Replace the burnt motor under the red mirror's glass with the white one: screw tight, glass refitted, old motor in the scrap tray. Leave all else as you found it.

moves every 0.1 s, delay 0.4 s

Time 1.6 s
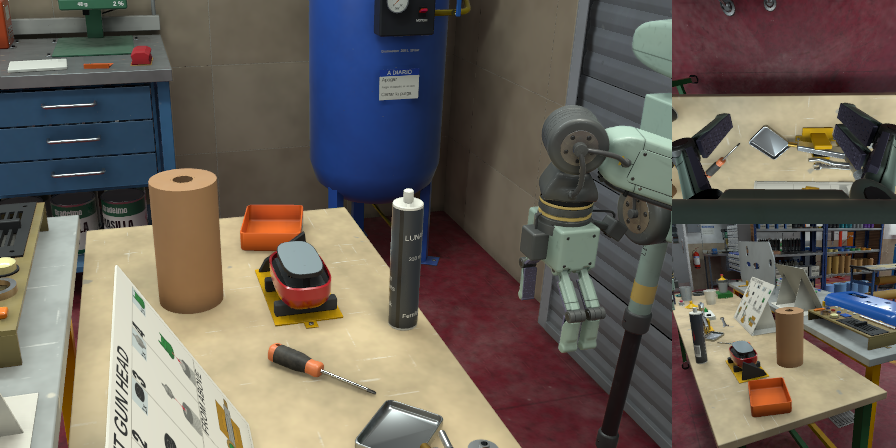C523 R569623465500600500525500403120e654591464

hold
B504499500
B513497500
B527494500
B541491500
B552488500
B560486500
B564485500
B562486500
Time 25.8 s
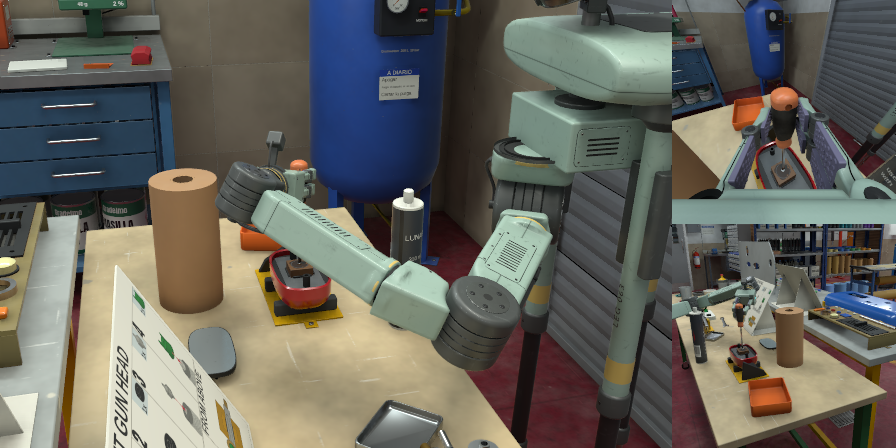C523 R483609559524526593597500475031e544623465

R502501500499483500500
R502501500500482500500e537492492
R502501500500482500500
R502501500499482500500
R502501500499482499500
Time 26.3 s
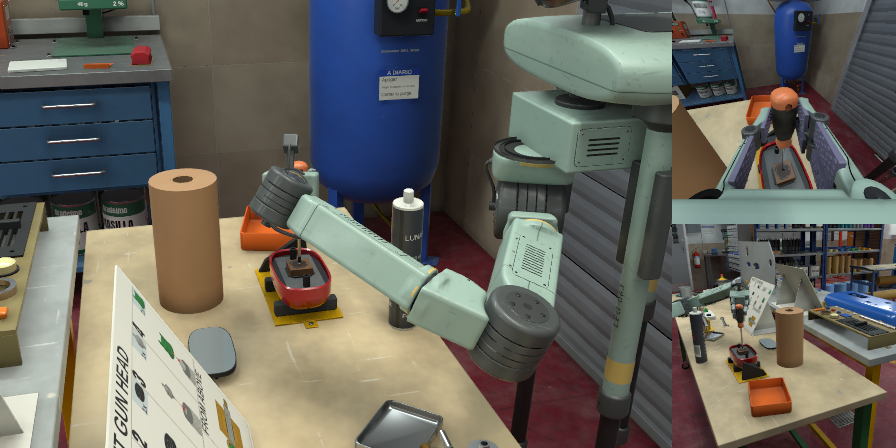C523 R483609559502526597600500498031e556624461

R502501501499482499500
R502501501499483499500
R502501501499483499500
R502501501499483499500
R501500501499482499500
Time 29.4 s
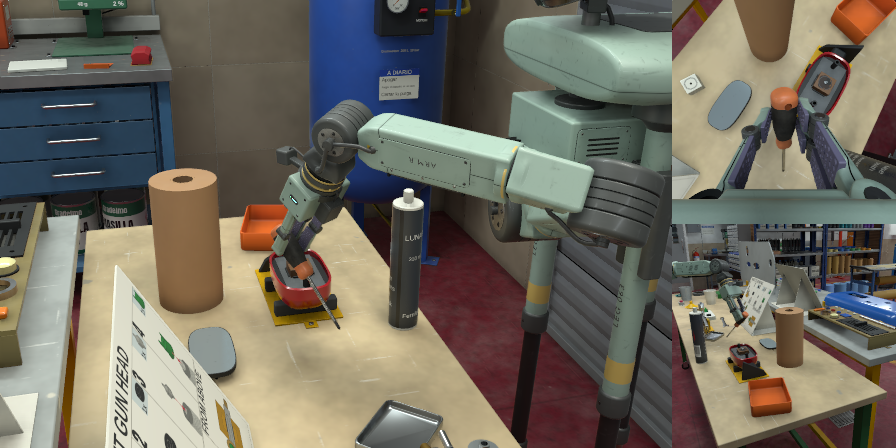C523 R481624527469587539570493571031e582581464

R499531483489496484500e466506504
R500533486490496484500
R500532489491496484500
R500530492491497485500
R500528495492497487500
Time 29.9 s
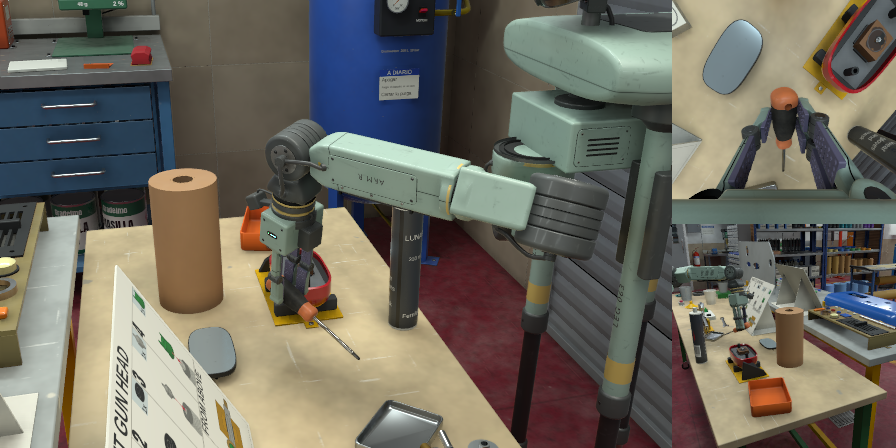C523 R480638515493598519562489578031e566585464

R501524498494498491500
R501520499496498494500
R500514500
R500509500
R500506500
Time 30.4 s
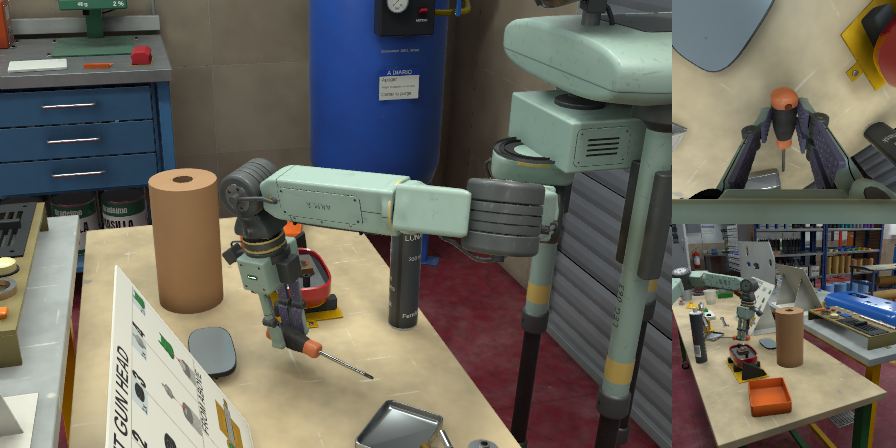C523 R480654510520598504553486583031e549587468

R500505500
hold
hold
hold
hold
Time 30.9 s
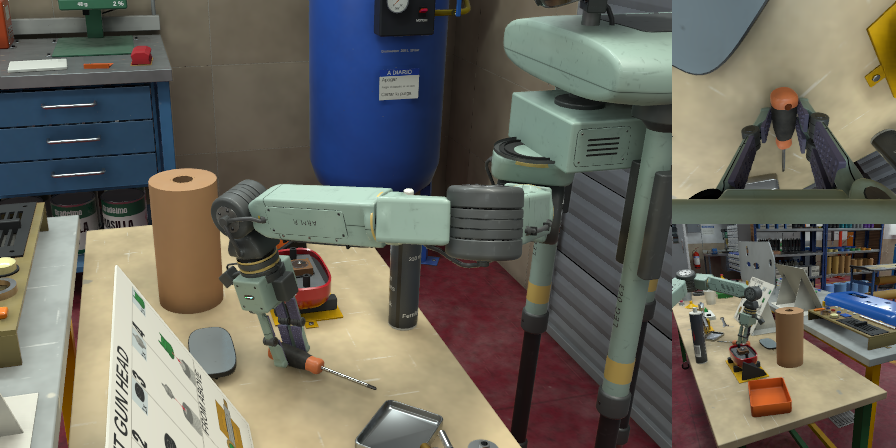C523 R480661509525597501551486585031e545589469

hold
R500501500
hold
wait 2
R500500500500500500515
hold
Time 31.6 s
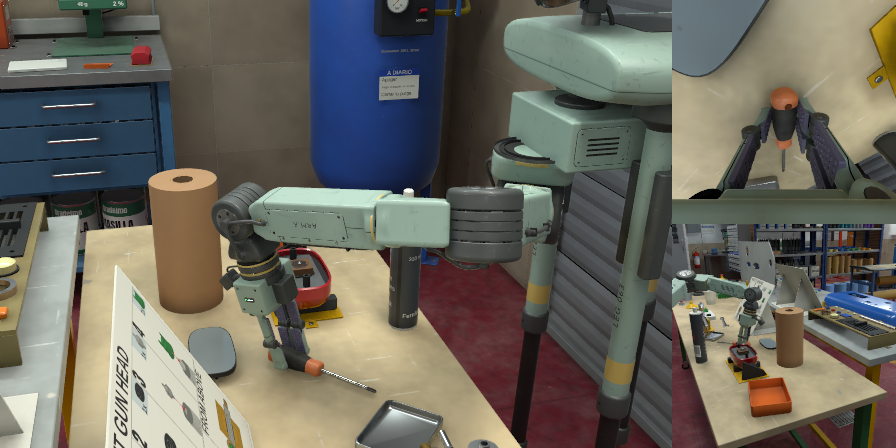C523 R480662509524597501551486585031e545589468

hold
hold
hold
hold
hold
hold
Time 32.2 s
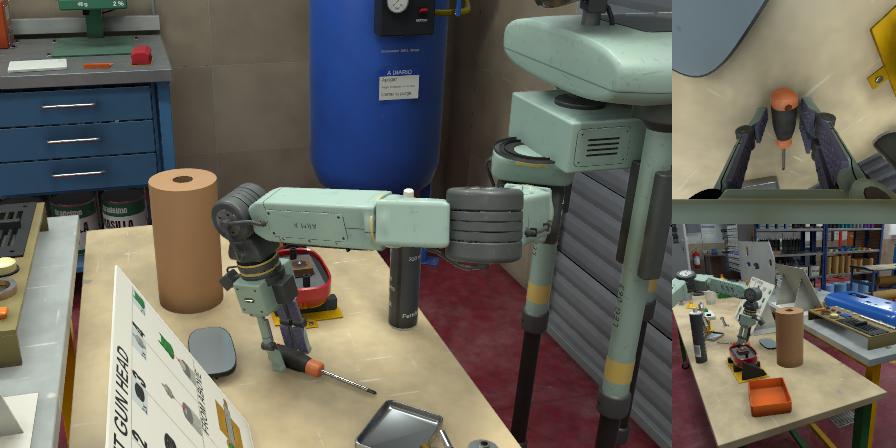C523 R480662509525597501551486585045e545589468

R500492500
R500483501500501500469
R500474503500506501500
R500471507500511502500
R500472513500516503500
R500477520501518503500
R500482526501519503500
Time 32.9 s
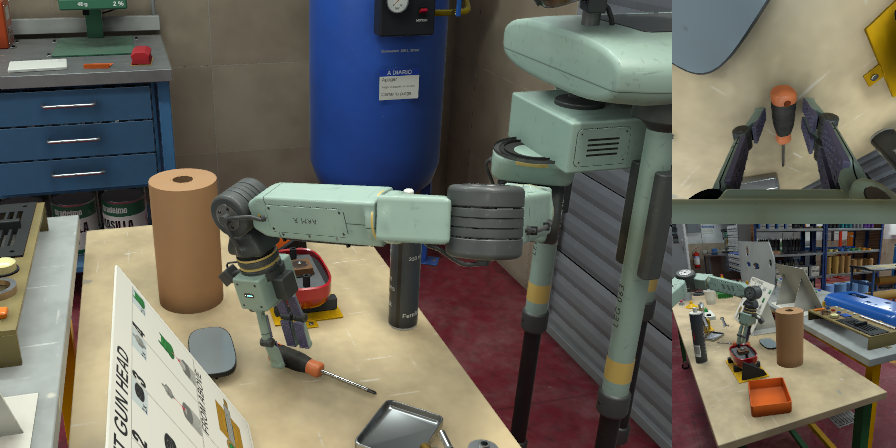C523 R480659509524597501551486585046e546588469

R501486529501519504500
R501489530501519504500
R500491531502519503500
R500492533502519503500
R500494533502519503500
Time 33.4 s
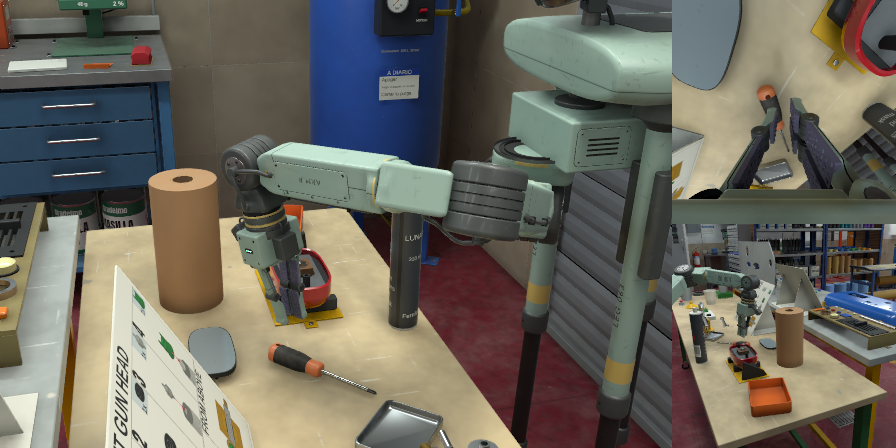C523 R480646517519598496573489568015e545582471

R501495532502518503500
R500495532503519503500
R500495533503519503500
R501496533503519503500
R501497534504519503500
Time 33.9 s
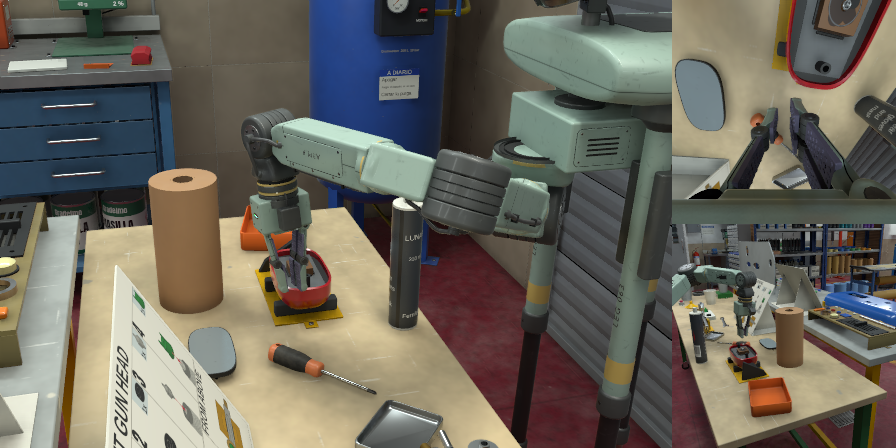C523 R481641533511599493592493539015e539581475

R501498533504519502500
R500499529503517502500
R501500526503515501500
R501501520502512501500
R500503515502509501500
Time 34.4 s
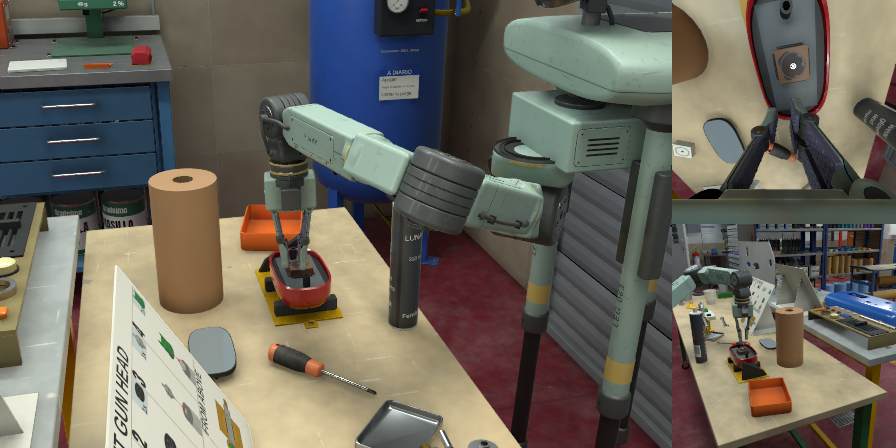C523 R481639550503600495600497506015e531583479

R500503508
R500503504501504500500
R500502501501511500500
R500502500500521500500
R500503500500534500500
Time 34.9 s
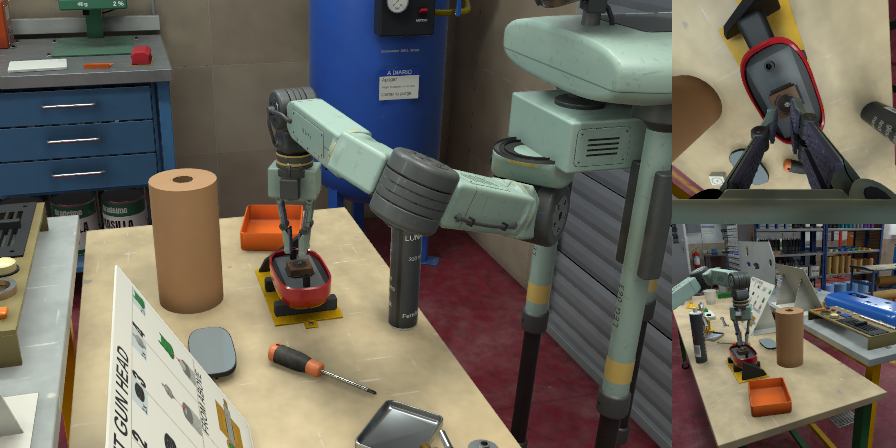C523 R482639562500600499598500482015e524585483

R500503500500545500500
R500503500500552500500
R500502500500553500500
R500502500500552500500e498506500
R500502500500552500500e500499500
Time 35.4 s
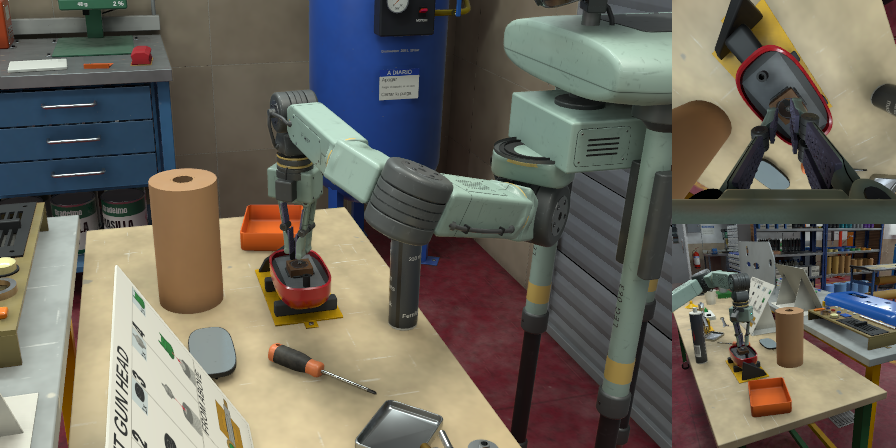C523 R482641563500600500589500454015e523589483

R500502499500547500500
R500502500500539500500
R499502500500527500500
R500502500500517500500
R500501500500509500500e501496500
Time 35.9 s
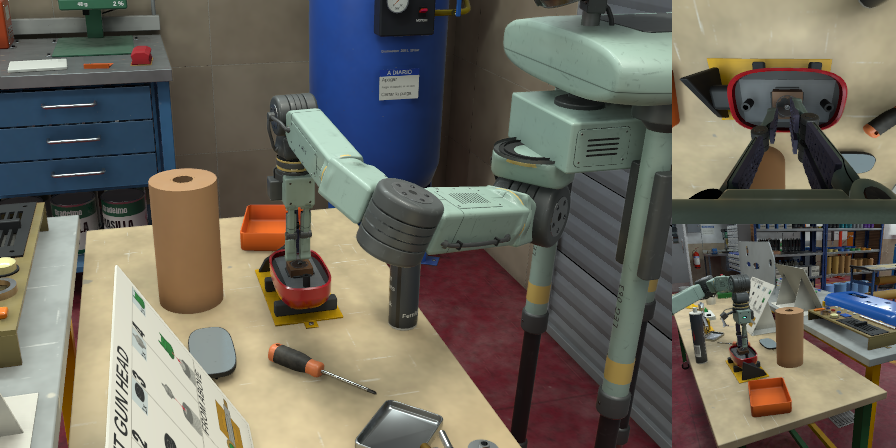C523 R482642563500600500517500402015e521595483

R500501500500505500500e503490500
R500500500e504487500
R500500500500501500500e504489500
R500500500
hold
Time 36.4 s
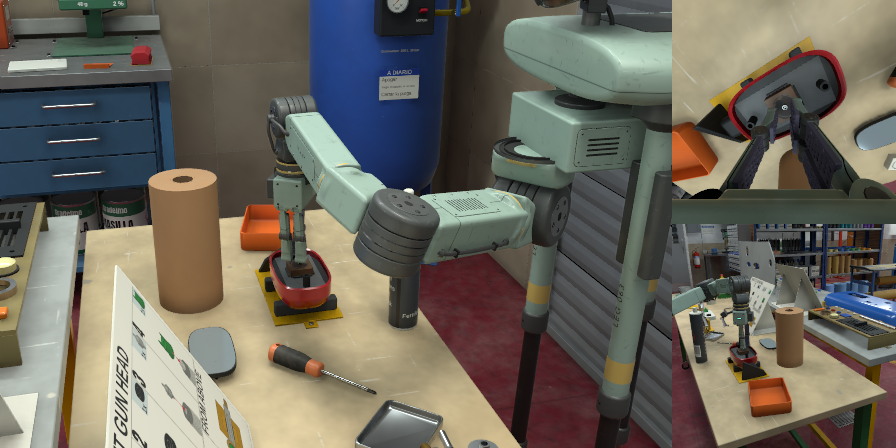C523 R482643563500600500473500404015e519598483

hold
R500501500
R500504500
R500506499
R501506499
R501506499
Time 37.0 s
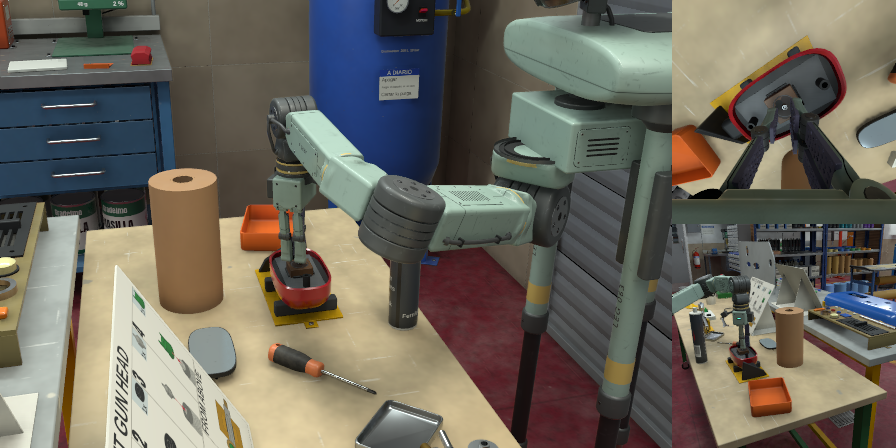C523 R482643563500600500471500404015e521594483

R500506500
R500505500
R500499500
hold
hold
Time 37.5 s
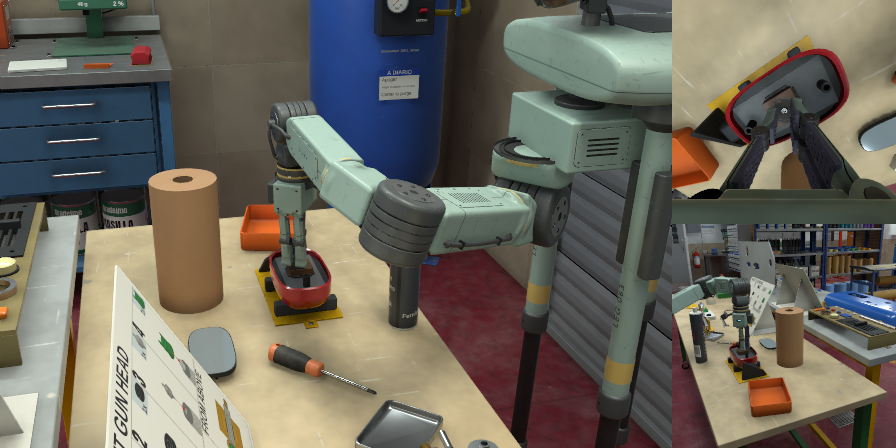C523 R482645563500600500471500404015e521595482

R500500500
hold
hold
R500500500500500500485
hold
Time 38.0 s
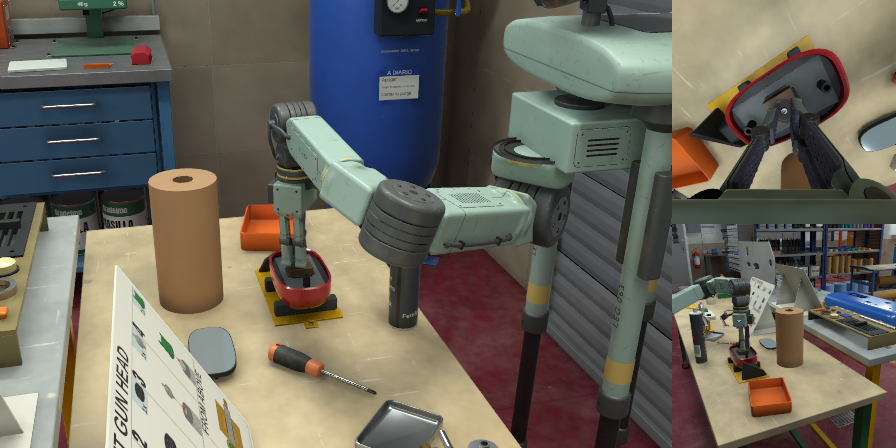C523 R482645563500600500471500404015e521595482

hold
R500500500500499500500
R500500500500497500500
R500500500500494500500
R500500499500489500500
R500500499500484500500
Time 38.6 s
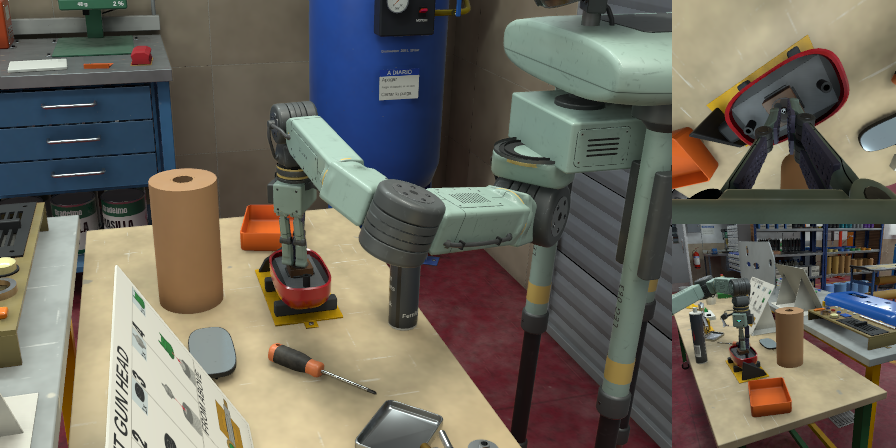C523 R482645563500600500471500404008e521595482

R500500499500478500500
R500500499500473500500
R501500498500465500500
R501500498500457500500
R501500498500454500500
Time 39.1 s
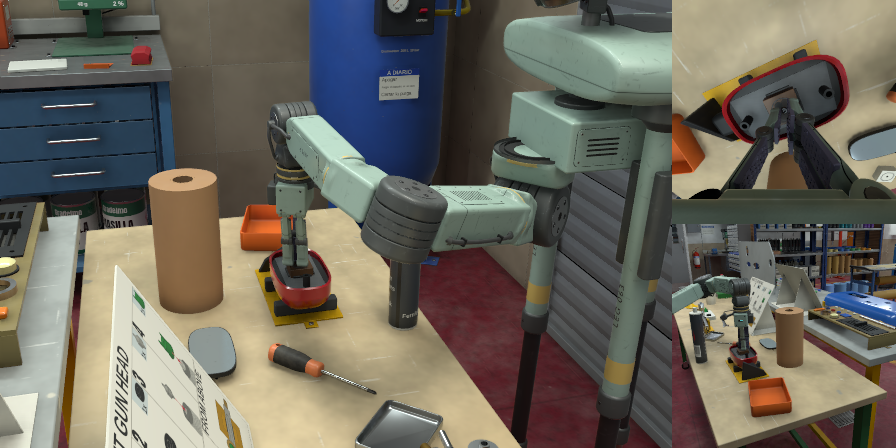C523 R482645563500600500490500401007e522594482

R502500498500454500500
R502500498500452500500e502496500
R502500499500453500500
R502500499500454499500e501499500
R502500499500454499500e500503499
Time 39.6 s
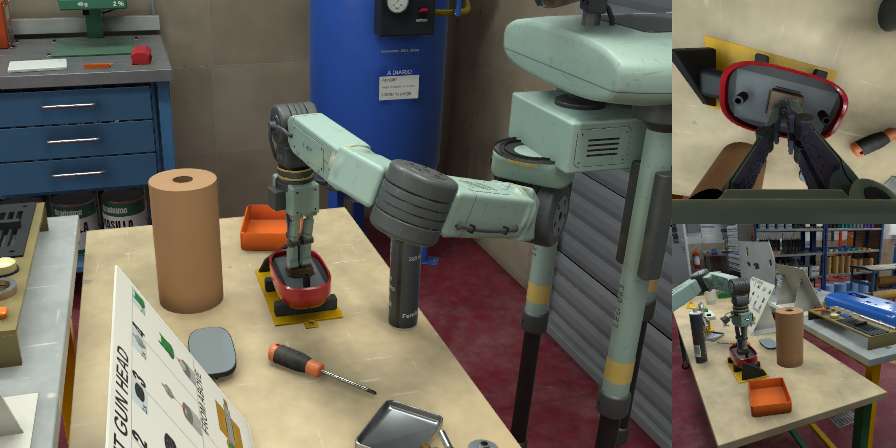C523 R482645562500600500555500417007e525588482

R502500500500452500500
R503500500500453500500e501499500
R503500500500454500500e499502499
R502500501500453500500e500501499
R502500501500454500500e498504500
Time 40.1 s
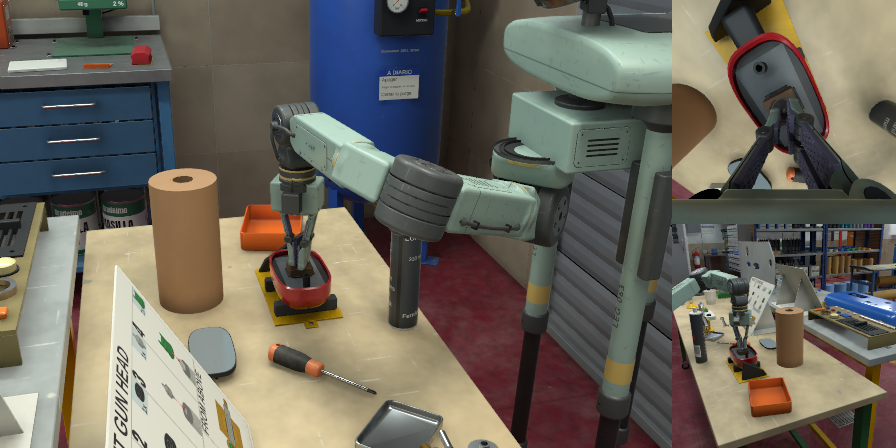C523 R483645561500600500599500485007e526586482

R502500501500453500500
R502500502500453500500e498504500
R502500502500453500500e498503500
R501500502500453500500
R501500502501453500500e499500501
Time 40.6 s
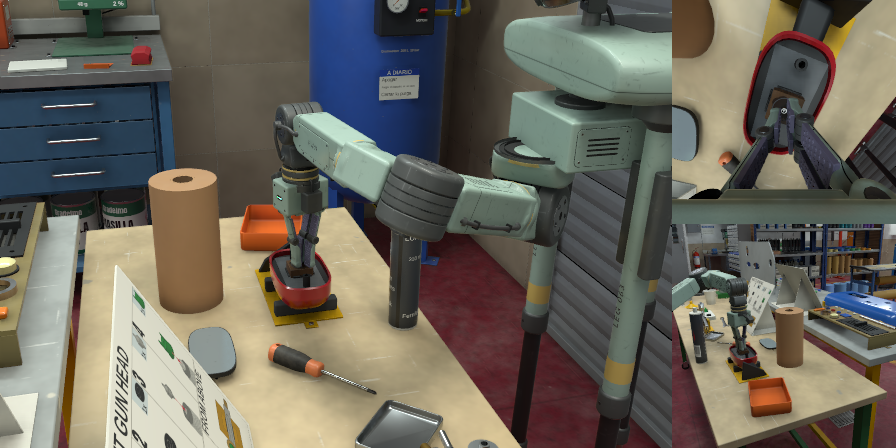C523 R484645561500600500578500563007e526586481

R500500502501453500500e498502501
R500500502500453500500e496505501
R500500502500453499500e497502502
R499500502500453500500
R499500502500454500500e498500501
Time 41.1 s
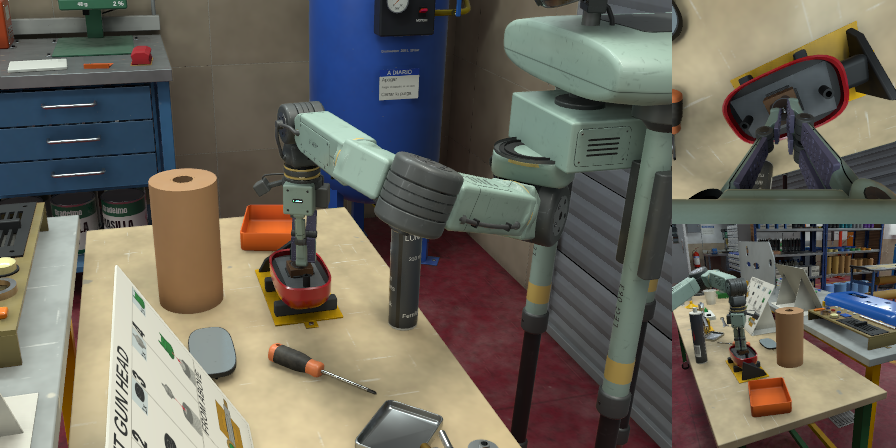C523 R485645562499600500506500600007e526585482

R499500501500453500500e497502501
R498500501500452500500
R498500501500453500500e499501500
R498500500500452500500e498502500
R498500500500456500500
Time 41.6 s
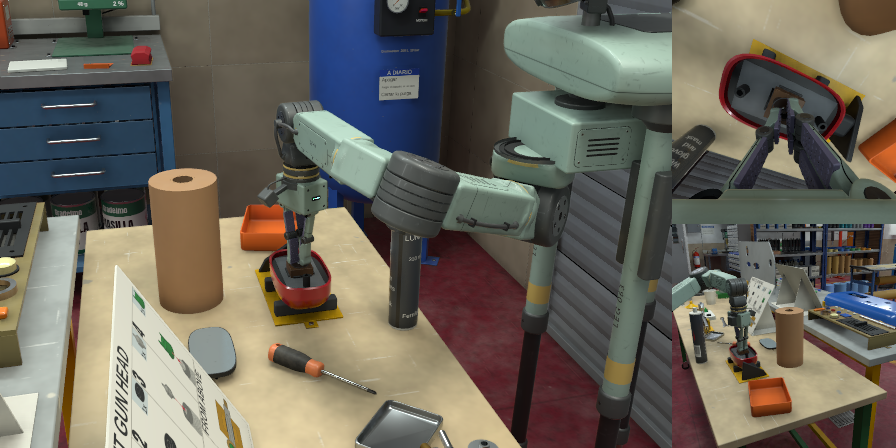C523 R484645563500600500430500572007e525585483

R499500500500472500500
R500500500500488500500
hold
hold
R500502499500507500515
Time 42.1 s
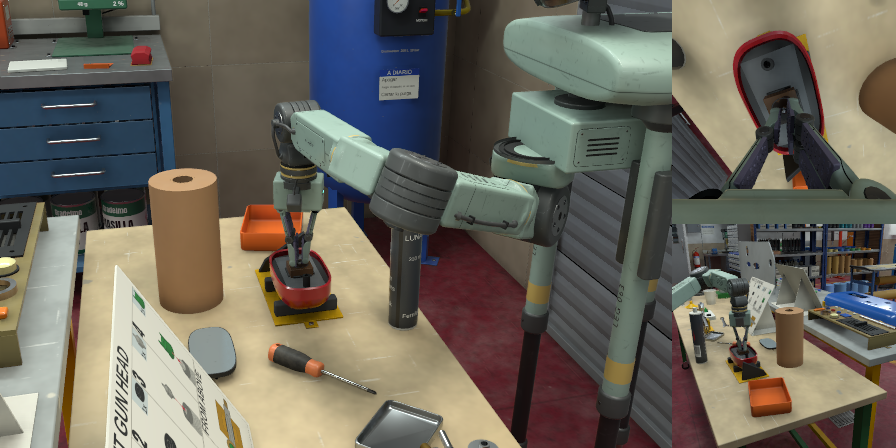C523 R483645564500600500400500506007e525584484

R500500500500515500500
R501500499500525500500
R500501499500533500500e495516497
R501500499500543500500
R502500499500553500500
